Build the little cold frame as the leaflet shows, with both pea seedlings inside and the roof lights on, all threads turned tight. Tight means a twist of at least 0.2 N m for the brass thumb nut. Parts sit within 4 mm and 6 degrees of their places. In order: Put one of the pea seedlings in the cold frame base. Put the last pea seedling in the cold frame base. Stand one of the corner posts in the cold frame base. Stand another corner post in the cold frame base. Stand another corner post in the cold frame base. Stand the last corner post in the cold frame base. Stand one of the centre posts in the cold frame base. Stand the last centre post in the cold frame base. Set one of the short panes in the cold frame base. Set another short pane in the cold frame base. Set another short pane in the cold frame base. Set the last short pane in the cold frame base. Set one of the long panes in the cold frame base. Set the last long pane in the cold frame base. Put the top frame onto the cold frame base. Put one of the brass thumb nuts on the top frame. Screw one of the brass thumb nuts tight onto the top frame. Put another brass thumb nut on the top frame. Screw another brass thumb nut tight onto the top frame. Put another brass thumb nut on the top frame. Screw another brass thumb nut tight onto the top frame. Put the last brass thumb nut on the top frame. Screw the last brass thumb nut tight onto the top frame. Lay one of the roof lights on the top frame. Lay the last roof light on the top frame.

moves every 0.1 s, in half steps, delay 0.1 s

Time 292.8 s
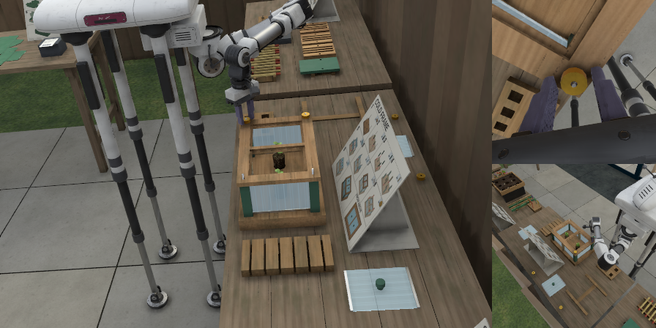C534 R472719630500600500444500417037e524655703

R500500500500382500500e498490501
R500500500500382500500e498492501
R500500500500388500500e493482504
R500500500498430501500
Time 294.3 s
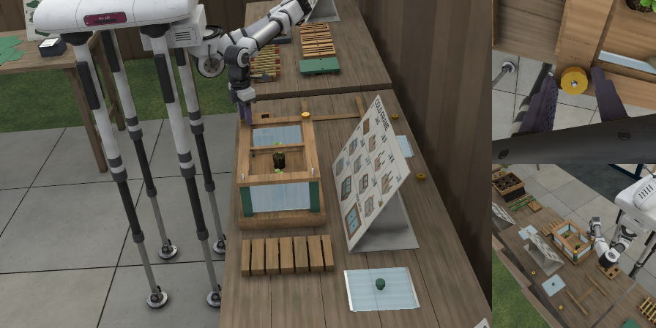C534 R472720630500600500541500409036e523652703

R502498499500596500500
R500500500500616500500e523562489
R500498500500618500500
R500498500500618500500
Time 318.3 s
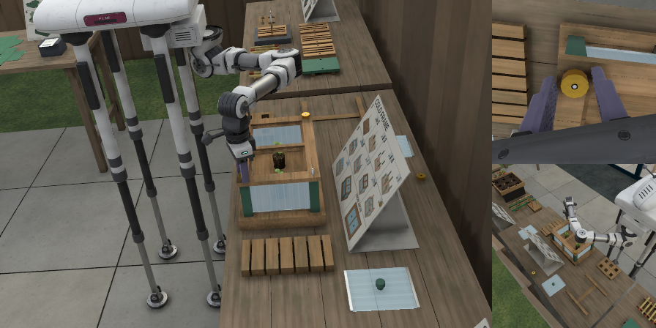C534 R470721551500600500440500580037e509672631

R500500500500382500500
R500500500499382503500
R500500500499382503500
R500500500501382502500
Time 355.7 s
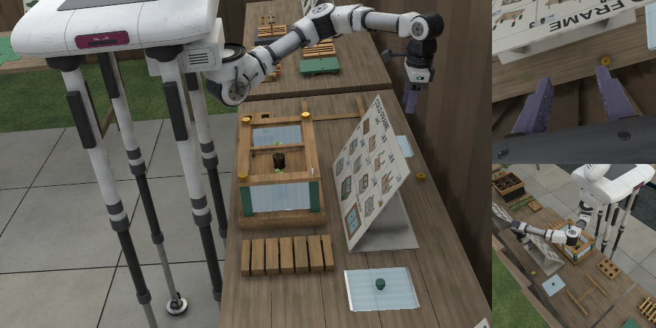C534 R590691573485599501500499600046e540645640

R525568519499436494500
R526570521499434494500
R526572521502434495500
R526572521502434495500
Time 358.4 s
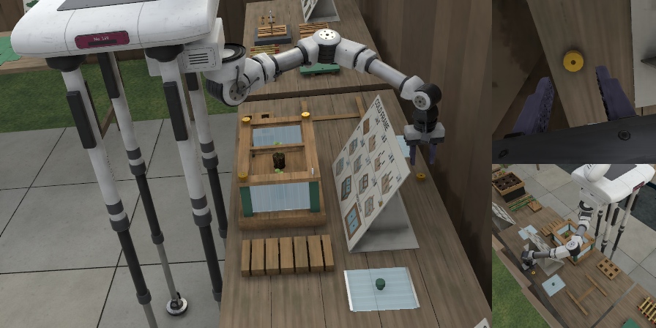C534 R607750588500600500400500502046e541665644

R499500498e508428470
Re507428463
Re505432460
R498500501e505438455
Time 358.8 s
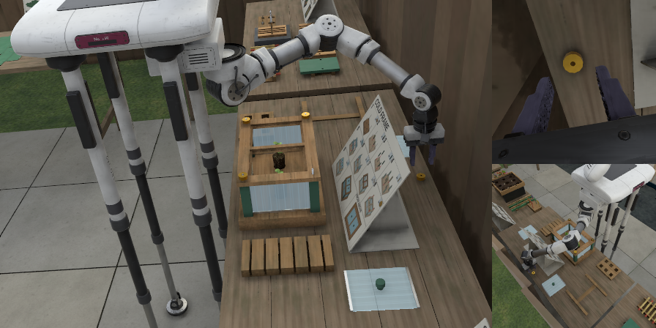C534 R607749588500600500400500502046e543650637

Re504442452
Re505450449
R500500500e504454447
Re502460448
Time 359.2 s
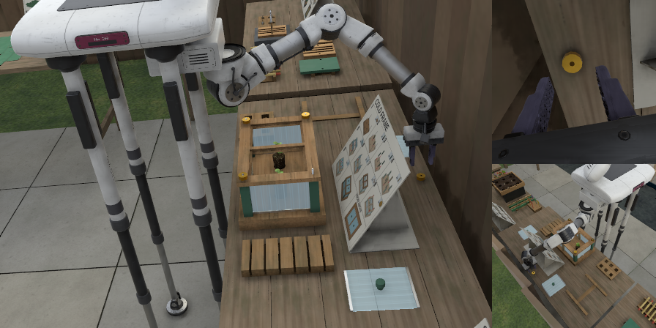C534 R607749588500600500400500502046e543638626

R501500502
Re500492487
hold
hold
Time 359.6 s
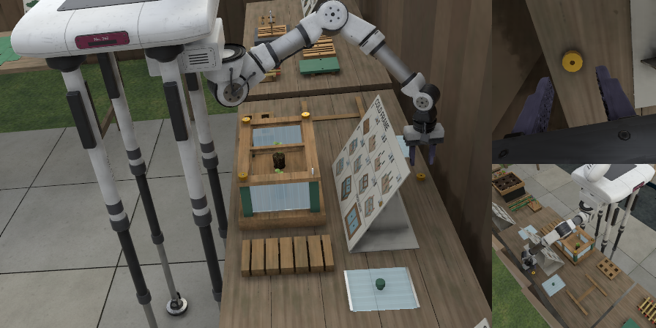C534 R607749588500600500400500502046e543635622

hold
R500508500
R502516499501500502500e505518506
R502528499e510534513
R503538501e510542517
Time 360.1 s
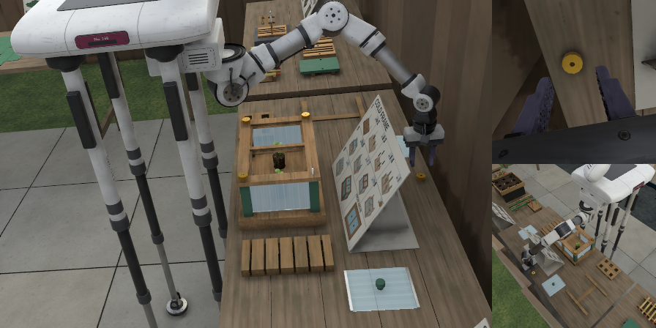C534 R608752588500600500400500502046e545639623

R502544499e510546517
R502544499e510546515
R500536500e506536513
R500526500e503528512
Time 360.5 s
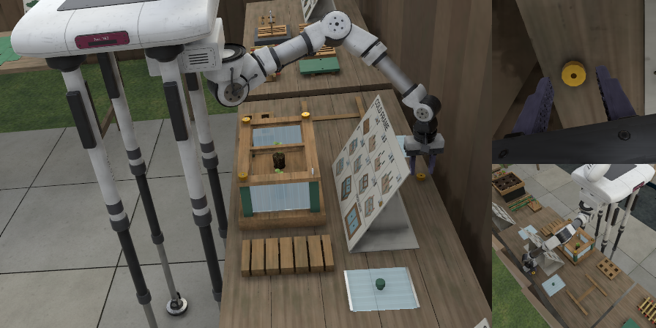C534 R608761588499600500400499502046e547648626

R501516502e503520507
R500508500e500514509
hold
R500502500
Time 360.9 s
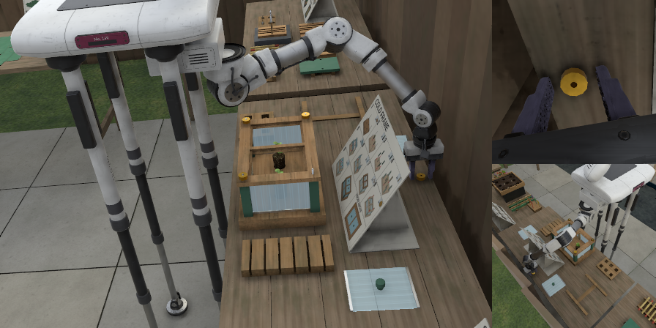C534 R608764588499600500400499502046e547652628

hold
hold
R500500500500500500460
R500500500500500500460
R500500500500500500460
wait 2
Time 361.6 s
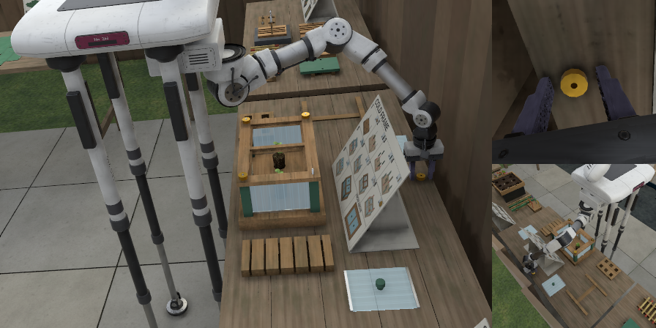C534 R608764588499600500400499502037e547652628

R500500500500500500463
hold
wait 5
R500490500
R500478500e493494514
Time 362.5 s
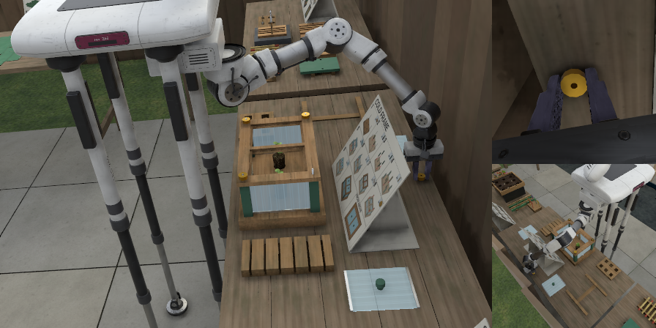C534 R608763588500600500400500502025e547651628

R500456500e490492525
R500436500e482490537
R500412500e478484542
R500400500e478472533
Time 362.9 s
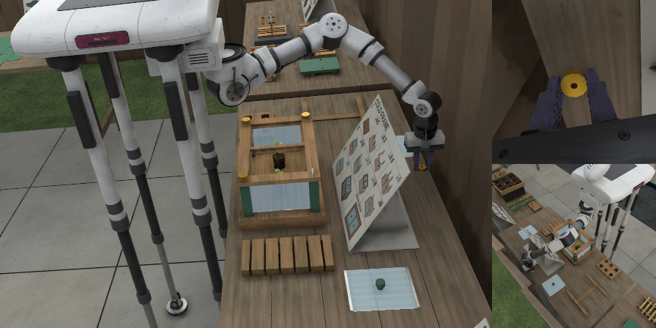C534 R608750588500600500400500502025e543649635

R500392500e478472528
R500392500e478464519
R497392499e479466517
R494390496500498500500e483480519
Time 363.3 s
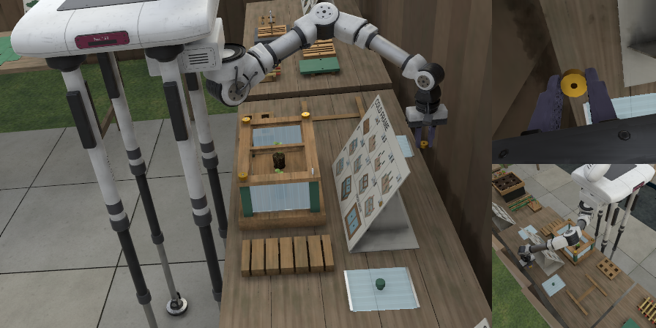C534 R608727588500600500400500502025e539641640

R487392495502492499500e482488522
R481394493500486500500e485492520
R469398486501480502500e487498519
R457404480501470502500e489502519
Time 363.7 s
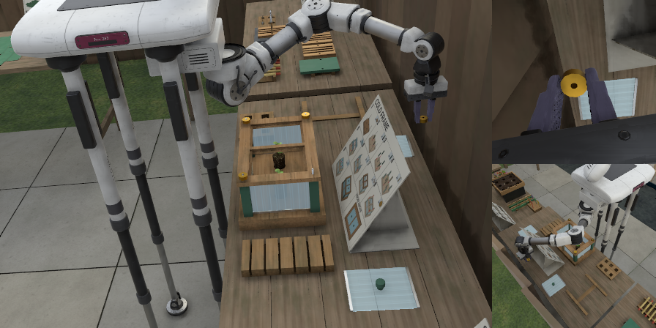C534 R604704586500600500400500493025e535640645

R441418473500460500500e484488517
R426434469500450500500e481488520
R411456462499442503500e482486518
R405476459499436503500e486496518
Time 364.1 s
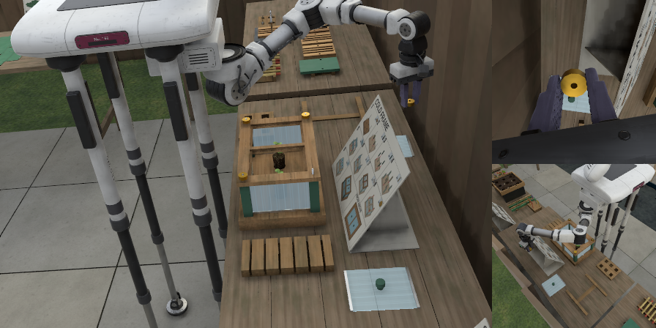C534 R589689580500600500409500459025e531637649

R402490456498432501500e487496515
R401498454498432501500e493506512
R399500455499432503500e495500504
R399500455499430503500e502504499
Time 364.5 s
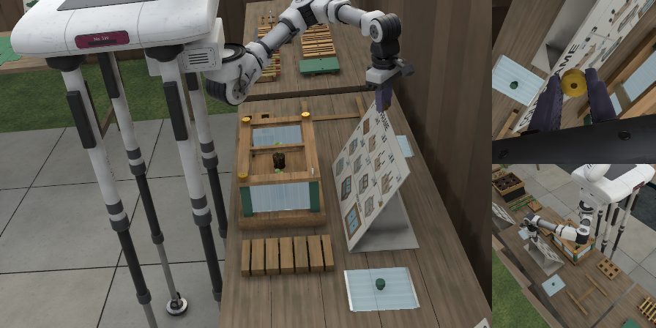C534 R568687571500600500440500420025e529637652

R399500455498430501500e502496495
R399500455498432501500e508500489
R399498455499432503500e510492484
R399500455497432504500e515494475
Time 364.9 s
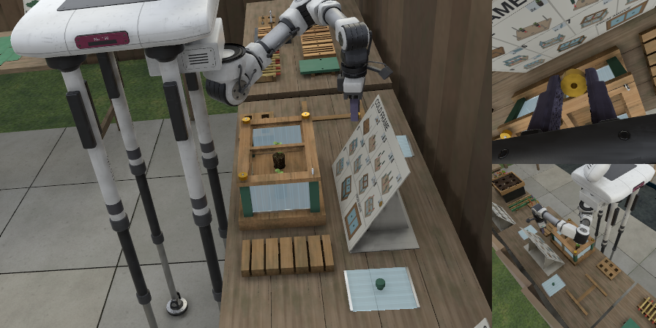C534 R547686561501600500486500401025e530636649

R401502454499434503500e523500469
R404510457498436501500e527504463
R416532462498444501500e535520461
R431558471499452503500e531520463
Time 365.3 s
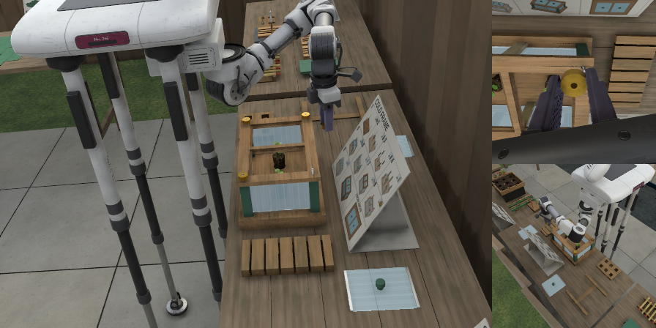C534 R527689553501600500532499405025e536637642

R453578480499466503500e522516472
R473586489498480501500
R486574493498492501500
R495556498
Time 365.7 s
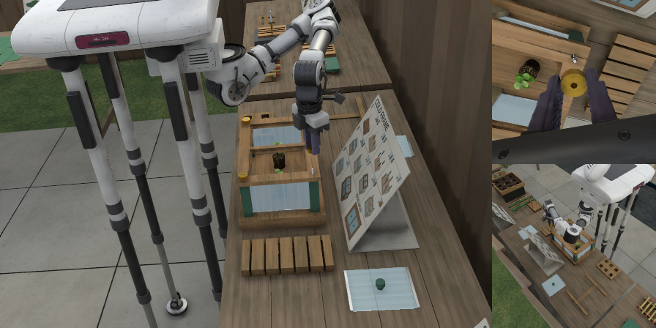C534 R520706550500600500548500412025e540640637

R499532498
R500516500
hold
hold
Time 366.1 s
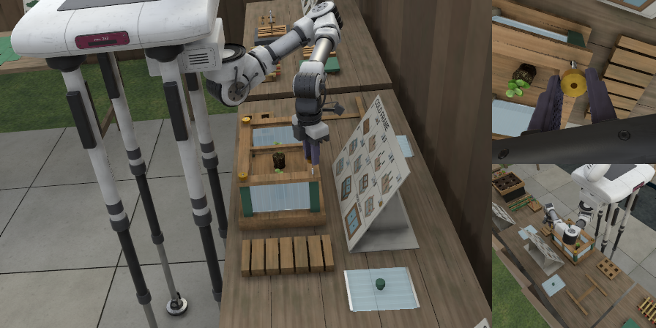C534 R519711549500600500548500412025e541642637

hold
R500506500
R502514499
R502520499
R500524500
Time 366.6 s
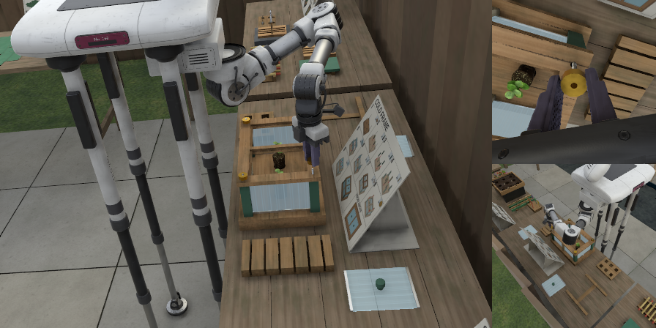C534 R520713549500600500548500412025e541643636

R498524501
R500518500
R502512499
R500508500
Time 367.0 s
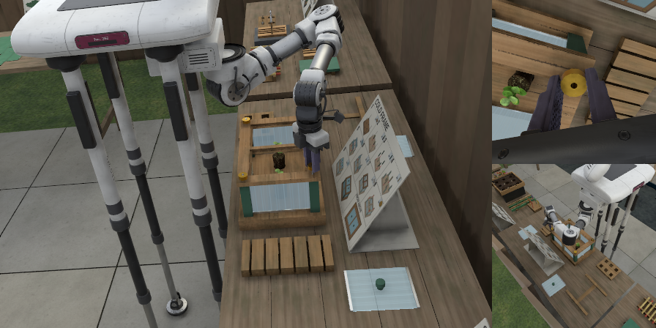C534 R520718549500600500548500412025e542644636

hold
hold
hold
R500504500
R500510500
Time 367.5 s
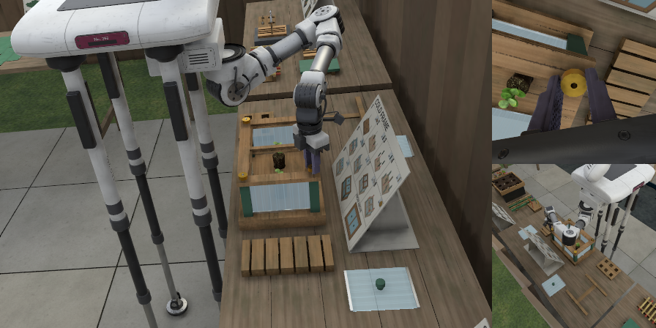C534 R520718549500600500548500412025e542645636

R500510500500506500500
R500508500500518500500
R500506500500556500500e506522504
R500506500500596500500
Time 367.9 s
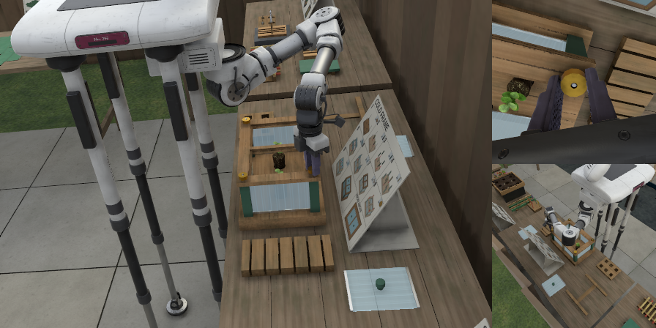C534 R520720549500600500530500405025e543647636

R500506500502614499500
R500506500501618497500
R500506500499620498500
R500506500500620500500e505532502
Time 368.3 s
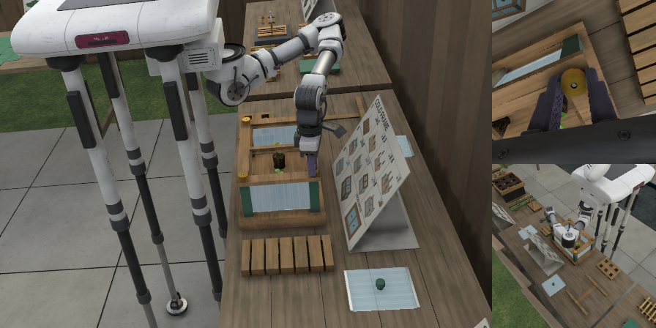C534 R520720549500600500458500409025e544652636

R500506500502620499500
R500506500501620497500
R500506500501620497500
R498504501502620499500e505528502
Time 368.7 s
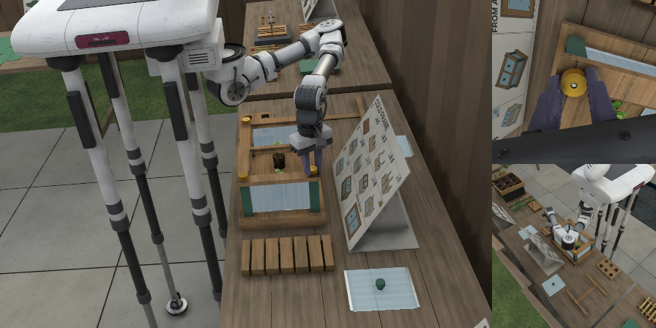C534 R520720549500600500403500475025e545657636

R498504501502620499500
R498504501502618499500
R500504500501618497500
R500504500501620497500
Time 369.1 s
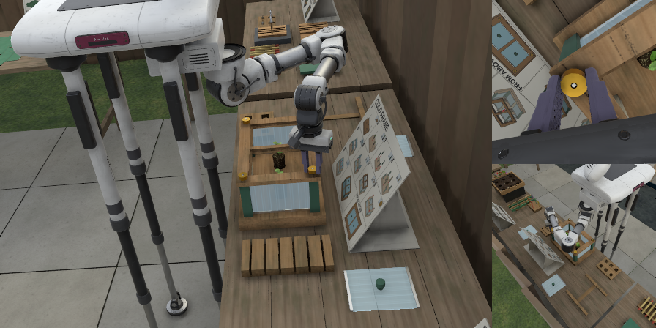C534 R520720549500600500418500557025e545661636

R500504500501620497500
R501504502501620497500
R501504502502620499500e503526501
R501504502502620499500
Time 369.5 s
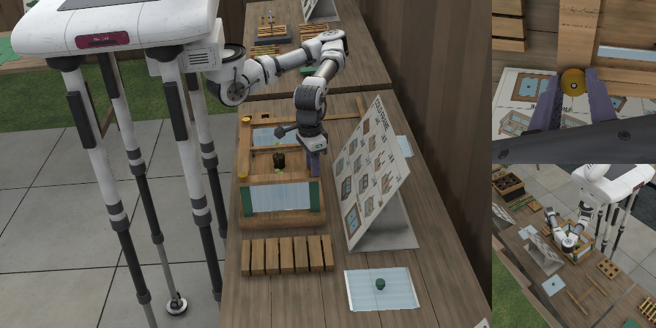C534 R519720549500600500492500600025e546665636

R501504502501620497500
R501504502501620497500
R501504502501620497500
R501504502501620497500
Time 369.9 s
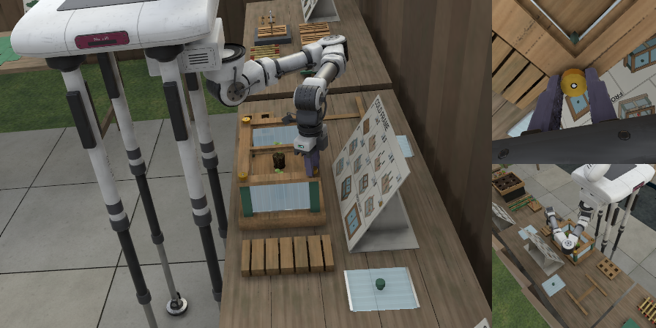C534 R519720549500600499571501570025e546668636

R501504502501618497500
R503504501501610497500e500516496
R503502501501572497500
hold
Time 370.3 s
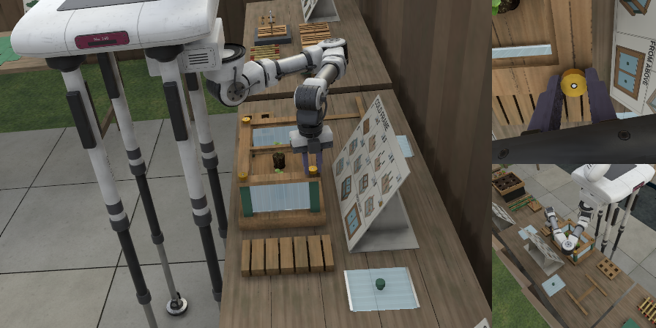C534 R519720549499600499600501497025e546671636

hold
hold
R501504502502496499512
R501502502502482499500
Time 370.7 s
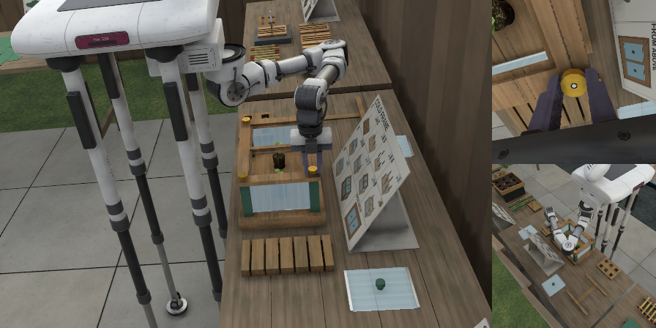C534 R519720549499600499600501493025e546671635

R501502502502444499500
R500502500500404500500
R502502499500384500500e501490502
R502500499500382500500
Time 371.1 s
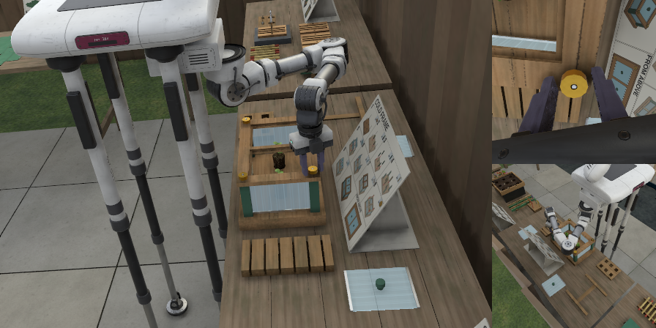C534 R520720549500600499586500550037e546669636

R500500500501382502500
R498500501499382503500
R500500500498382501500
R500500500498382501500e498490501
